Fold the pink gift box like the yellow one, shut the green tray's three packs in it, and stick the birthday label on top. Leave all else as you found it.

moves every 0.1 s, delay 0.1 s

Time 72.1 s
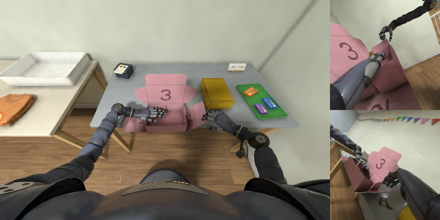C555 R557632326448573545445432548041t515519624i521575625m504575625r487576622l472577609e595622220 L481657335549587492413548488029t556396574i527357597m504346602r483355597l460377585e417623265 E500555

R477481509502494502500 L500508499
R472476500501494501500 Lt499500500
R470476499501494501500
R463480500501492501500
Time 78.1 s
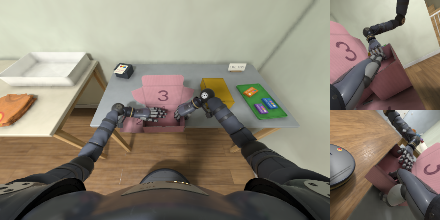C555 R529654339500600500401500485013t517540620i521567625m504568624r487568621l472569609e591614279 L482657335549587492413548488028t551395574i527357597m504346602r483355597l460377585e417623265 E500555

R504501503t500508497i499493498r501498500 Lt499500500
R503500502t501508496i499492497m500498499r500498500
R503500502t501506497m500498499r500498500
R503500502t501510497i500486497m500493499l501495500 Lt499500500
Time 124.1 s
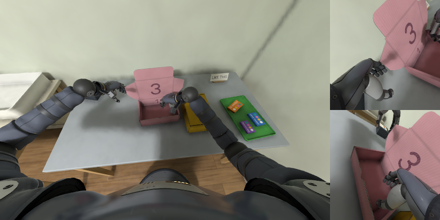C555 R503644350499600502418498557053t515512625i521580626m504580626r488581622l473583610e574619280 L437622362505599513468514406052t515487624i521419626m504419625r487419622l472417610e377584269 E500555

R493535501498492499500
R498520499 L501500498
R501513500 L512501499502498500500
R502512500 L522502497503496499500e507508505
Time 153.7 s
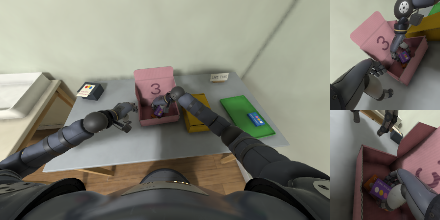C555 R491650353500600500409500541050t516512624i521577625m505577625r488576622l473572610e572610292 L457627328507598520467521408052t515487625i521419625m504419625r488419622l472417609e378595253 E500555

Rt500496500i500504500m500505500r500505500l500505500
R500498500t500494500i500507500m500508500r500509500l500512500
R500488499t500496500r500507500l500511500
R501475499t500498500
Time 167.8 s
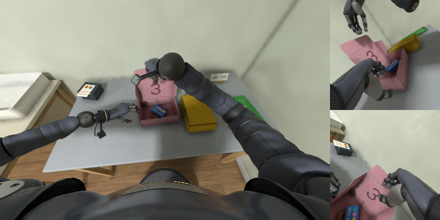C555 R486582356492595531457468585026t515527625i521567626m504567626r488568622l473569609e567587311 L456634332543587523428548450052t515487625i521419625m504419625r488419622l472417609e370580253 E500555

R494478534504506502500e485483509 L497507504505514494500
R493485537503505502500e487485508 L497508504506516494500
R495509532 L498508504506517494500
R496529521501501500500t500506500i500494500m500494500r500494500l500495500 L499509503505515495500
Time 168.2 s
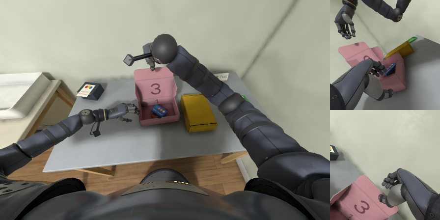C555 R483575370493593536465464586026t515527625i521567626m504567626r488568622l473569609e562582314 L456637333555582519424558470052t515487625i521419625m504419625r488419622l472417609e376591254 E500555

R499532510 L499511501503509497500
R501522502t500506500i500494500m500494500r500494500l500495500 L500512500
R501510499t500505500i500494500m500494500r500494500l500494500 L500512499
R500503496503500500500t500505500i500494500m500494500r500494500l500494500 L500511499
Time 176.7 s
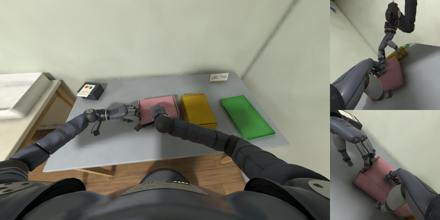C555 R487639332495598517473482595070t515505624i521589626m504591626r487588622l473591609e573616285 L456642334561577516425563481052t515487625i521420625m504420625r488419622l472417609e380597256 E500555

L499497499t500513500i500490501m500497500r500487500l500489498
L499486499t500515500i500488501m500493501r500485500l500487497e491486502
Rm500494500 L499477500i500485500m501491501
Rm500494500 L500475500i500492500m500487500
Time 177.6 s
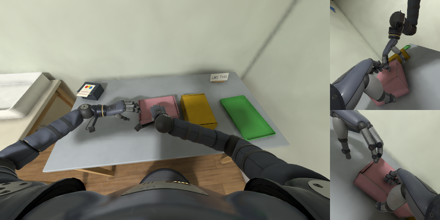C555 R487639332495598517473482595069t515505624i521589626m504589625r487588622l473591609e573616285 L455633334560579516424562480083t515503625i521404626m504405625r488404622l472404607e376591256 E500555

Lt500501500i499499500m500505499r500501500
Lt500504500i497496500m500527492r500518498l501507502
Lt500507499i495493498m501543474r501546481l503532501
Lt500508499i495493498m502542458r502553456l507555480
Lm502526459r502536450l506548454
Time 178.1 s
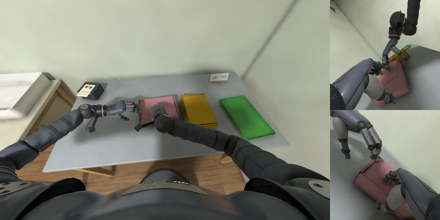C555 R487639332495598517473482594069t515505624i521589626m504588625r487588622l473591609e573616285 L455633334560579516424562480073t515508624i517399625m505440609r488437613l475425611e376591256 E500555

Lr502513467l503524455
Ll500503473
Lt500501500m500501496r500500498l500499492
Li500499500r500500498
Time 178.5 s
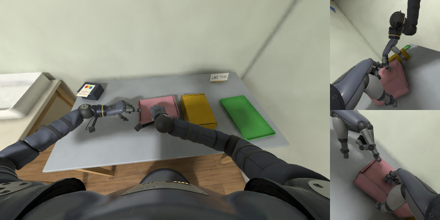C555 R487639332495598517473482594069t515505624i521589626m504588625r487588622l473591609e573616285 L455633334560579516424562480071t515512623i515395624m506456576r490461570l479462563e376591256 E500555

Lr500499496l500499497
R500500499e501497503 L500498500
R500488499m499494500 L500486500r500500498
R502477501499498500500t500496500i500504499m499500500r500505500l500504499 L497473501500499500500t500496501i500504501r500500499
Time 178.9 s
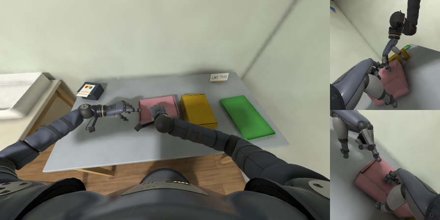C555 R487638332495598517473483595067t515505624i521589626m504585625r487588622l473591609e573615286 L455632334560579515424562480071t515512623i515396624m506457574r490460567l479461560e375590256 E500555

R509479506499492499500t500490500i500510499m500513500r500511500l500508497 L482472506501494500500t500489501i500512501
R518490510498486498500m501515500 L466478511501489499500t500489501i500512501
R523497513497482498500i500506500l499506497 L457483513501486499500t500487500i500509499e489485480
R523498514496481499500m500505500 L455486514501485499500t500488500i500509499e493493478
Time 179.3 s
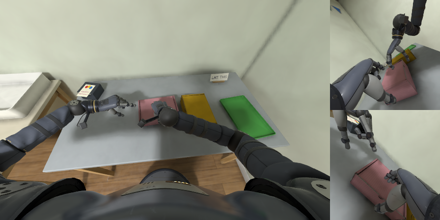C555 R492632335495599514459486590086t515496624i521598625m504596625r487598622l473596606e583609290 L445621337558578523427562473054t515502624i515408626m506457574r490460566l479461560e370583250 E500555

R523498513496481499500 L454489513501485499500t500487500i500511500e497501477
R522498512497481498500 L453492513501485499500t500487500i500513500e500506478
R522498512497482498500 L453494512501485499500t500488500i500513500e504513480
R522498513497482498500 L453496512501485499500t500490500i500507500e507517483
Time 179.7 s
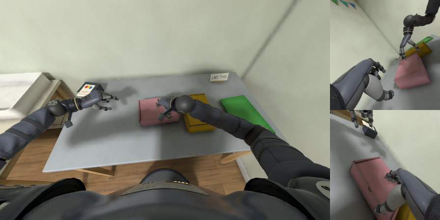C555 R502631340495600507435491575089t515495624i521599625m504599625r487599622l473596607e596600292 L425616343552577536436564458032t515486624i515421625m506457574r490460566l479461560e370585241 E500555

R523499513497482498500 L453498512502485499500t500493500i500505500e505511487
R523499512496481499500 L452498512502485499500t500499500i500503500e505510490
R522499512496481499500 L452500512501485499500t500498500e506511493
R522498513497482498500 L453502511501485499500t500497499i500505499r500500499e505509496
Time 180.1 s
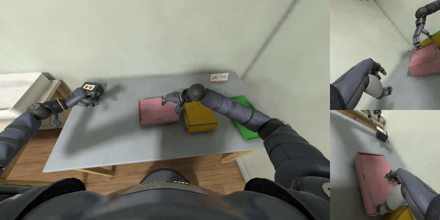C555 R511630345496600501417496555089t515495624i521599625m504599625r487599622l473596607e603591293 L404615348545575549448566446022t515479624i515428625m506457574r490460566l479461560e373590236 E500555

R522498512497482498500 L453503512501485499500t500498500i499501500r500500499e503505499
R522498512497481498500 L453505513501486499500t500495499i500505499e502505503
R521498512497481498500 L454508514502485499500t500501500i500498500r500500501e503507506
R521498512496481498500 L456512515502485500500t500501500i500499500r500500501
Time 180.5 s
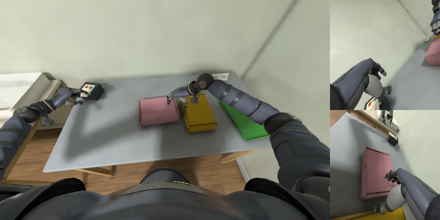C555 R521629351500600496405501531089t515495624i521599625m504599625r487599622l473596607e604586296 L383617354534573559461568438016t515476624i515431625m506457574r490460566l479461560e374592237 E500555

R522498512496481498500 L458517515501485500500
R521498512497482498500 L461522517501485499500
R517499510498485498500 L466528519501485499500
R513500507498488499500 L473531521501485499500
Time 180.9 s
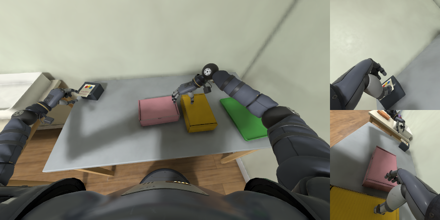C555 R530628356504600492400504504089t515495624i521599625m504599625r487599622l473596607e600583300 L365625361522572566477570432019t515477624i515429625m506457574r490460566l479461560e379599244 E500555

R507499504 L484529520501488500500
L493523517501491500500
L498512509500494500500
L500504503
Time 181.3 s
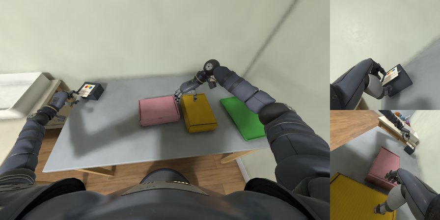C555 R533628357505599490400505496089t515495624i521599625m504599625r487599622l473596607e599582301 L359636369512571570489571430019t515477624i515429625m506457574r490460566l479461560e385605252 E500555

hold
hold
hold
R500501500500499500500
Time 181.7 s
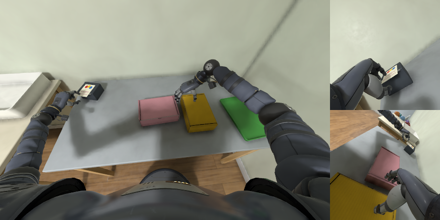C555 R533628357505599491400505496089t515495624i521599625m504599625r487599622l473596607e599583301 L358637369511571570490570430019t515477624i515429625m506457574r490460566l479461560e385605252 E500555

L501501504t500496500i500504500
R500500500 L502505513e504498516
L503507521e507497525
L503505524t500497500i500504500e508497529
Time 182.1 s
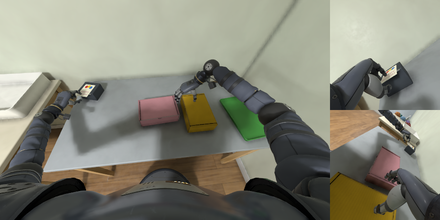C555 R533628357505599491400505495089t515495624i521599625m504599625r487599622l473596607e598583302 L359638374511571570490571430014t515474624i515432625m506457574r490460566l479461560e387605258 E500555

L504502519r500500499
Lt501488497i501512497m500500498r500500497l500500498
Lt500499500i500502500m500499500r500500499l501500500
L500500499t501490498i501510498m500500498r500500499l500500499
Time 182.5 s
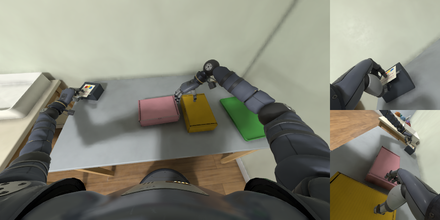C555 R533628357505599491400505495089t515495624i521599625m504599625r487599622l473596607e598583302 L360639379511571570489570430003t516466623i516441624m506457573r490460564l479461559e388604264 E500555

Lt501486496i502514495m500500497r500500497l501500498
Lt503475490i505525489
Lt502481492i504519491m500500497l501499497
Lt501488495m500500497r500500497
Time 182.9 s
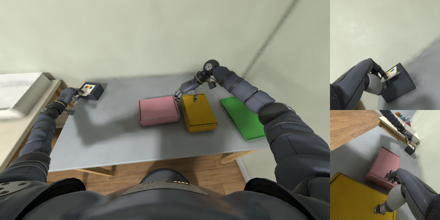C555 R532628357505599491400505495089t515495624i521599625m504599625r487599622l473596607e598583302 L360638379511571570490571430000t516458620i517445623m506457570r490460562l479461556e388604264 E500555

L500501497t501488496i503518492m500500497l500500498
L500495492t500487495i499520491m500500497r500500497l500500498
L499490488t501485494i499521490m500500497l500500498
L497485485t503483492i504523489m500500497r500499498l500499498
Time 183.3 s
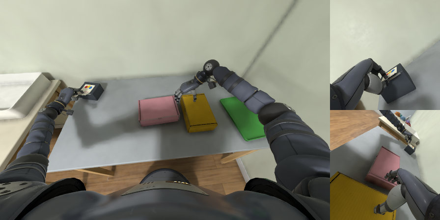C555 R533629357505599490400505495089t515495624i521599625m504599625r487599622l473596607e598583301 L359636377511571570490570430000t515457621i517447623m506457566r490460559l479460554e386604259 E500555

L498476486t504482492l500499498
L498461488t504481492m500499498r499499498
L499456491r499499498l500499499e476476477
L500461492t504480491i504521489m500499499l500499499e480476482
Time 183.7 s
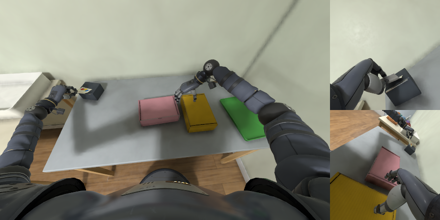C555 R533628357505599491400505495089t515495624i521599625m504599625r487599622l473596607e598583302 L359622372510571570490570430000t515457622i517448623m506456563r490459557l478459552e378597249 E500555

L500475494e488484490
L500489498r500498499e495493496
hold
hold
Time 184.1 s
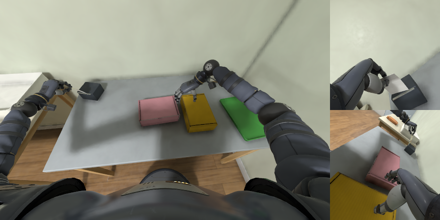C555 R533628357505599491400505495089t515495624i521599625m504599625r487599622l473596607e598583302 L359615371511571570490570430000t515457622i517448623m506455563r490457556l478458551e375593247 E500555

hold
R499499500 L509492498501503500500
R497500501 L520485497501507500500
R497500501 L532481495501510499500
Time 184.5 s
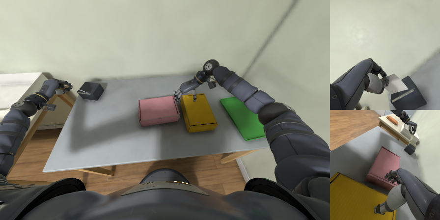C555 R532628357505599491400505496089t515495624i521599625m504599625r487599622l473596607e598583302 L363612370514570570486571431000t515457622i517448623m506455563r490457556l478458551e374592246 E500555

L542481494501512499500e494491493
L548483494501513499500e495492494
L550487494501514499500t505480491e498496497
L551492494501514499500e500501500
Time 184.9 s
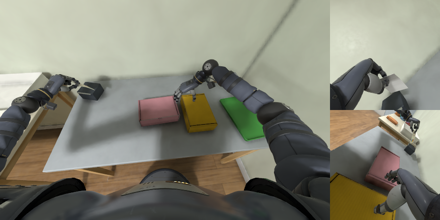C555 R532628357505599491400505495089t515495624i521599625m504599625r487599622l473596607e597583302 L383605368528569567475572436000t515457622i517448623m506455563r490457556l478458551e372589243 E500555

L551494494501514499500e502503502
L551496494501514499500e503505504
L551498494501513498500e505507506
L551500493501513498500e506509508
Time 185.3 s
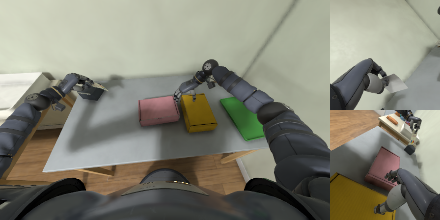C555 R532628357505599491400505495089t515495624i521599625m504599625r487599622l473596607e598583302 L405604365541568561464573443000t516457622i517448623m506455563r490457556l478458551e374591245 E500555

L551500494501514499500e507509510
L551501494501514499500e508510513
L551502494501513499500e509511514
L551503494501513499500e511512515
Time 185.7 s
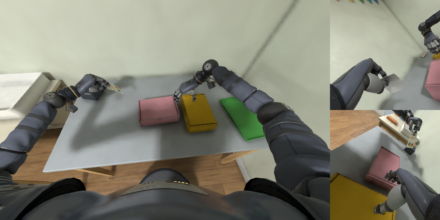C555 R532628357505599491400505495089t515495624i521599625m504599625r487599622l473596607e598583302 L428604362554566552454575452000t516457622i517448623m506455563r490457556l478458551e377595250 E500555

L552503494501514499500t506481491e513512518
L551503494501514498500e514512519
L551504494501513498500e516513520
L551505495501513499500e518513521
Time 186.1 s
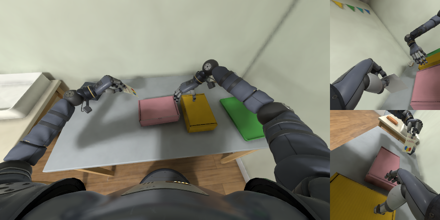C555 R532628357505599491400505495089t515495624i521599625m504599625r487599622l473596607e598583302 L450606359564564541447576463000t516457622i518448623m506455563r490457556l478458551e383600258 E500555

L551505495501513499500e520513523
L551506495501513499500e522513523
L551507494501513499500e525512523
L551507494502513499500e527511524
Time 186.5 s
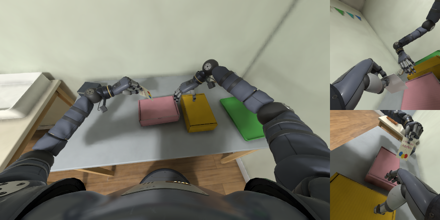C555 R532628357505599491400505495089t515495624i521599625m504599625r487599622l473596607e598583302 L473608357572563529442578475000t516457622i518448623m506455563r490457556l478458551e392606268 E500555

L549508495502513499500
L541508496501511499500
L531506497500508499500
L517503497500504500500
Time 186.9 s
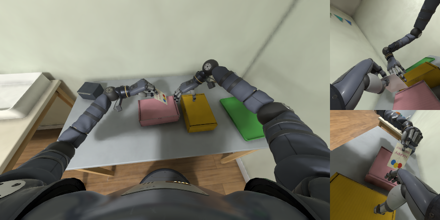C555 R532628357505599491400505495089t515495624i521599625m504599625r487599622l473596607e597583302 L491612354577562518440579486000t516457622i518448623m506455563r490457556l478458551e403610276 E500555

hold
hold
Lt507480490
hold
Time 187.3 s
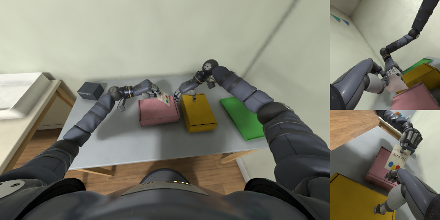C555 R532628357505599491400505495089t515495624i521599625m504599625r487599622l473596607e598583302 L492612354577562517440579487000t516457622i518448623m506455563r490457556l478458551e404610277 E500555

hold
hold
R500499499
hold
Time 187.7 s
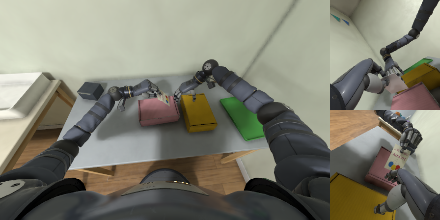C555 R532628357505599491400505495089t515495624i521599625m504599625r487599622l473596607e598583302 L492612354577562517440579487000t516457622i518448623m506455563r490457556l478458551e404610277 E500555

hold
hold
L500508500500500501500
L499515500
L499519500499500502500
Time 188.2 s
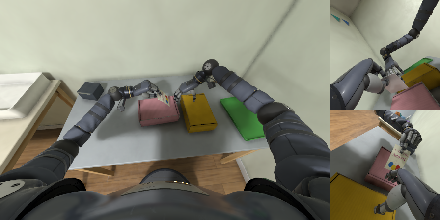C555 R532628357505599491400505496089t515495624i521599625m504599625r487599622l473596607e598583302 L492614354576562517439578486000t516457622i518448623m506455563r490457556l478458551e405611276 E500555

R498501499 L498518500499500503500
R489505497 L492518498499500504500e494498498
R480510496 L485519497499500506500
R483508497 L482520497499500507500
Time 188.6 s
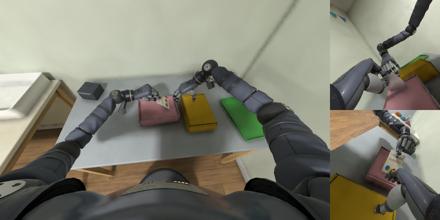C555 R528629357505599491400505495089t515495624i521599625m504599625r487599622l473596607e595584303 L489622354573566516435575485000t516457622i518448623m506455563r490457556l478458551e402610275 E500555

L485521497499500507500
L490520498498500506500
L494518498499500505500
L497511499
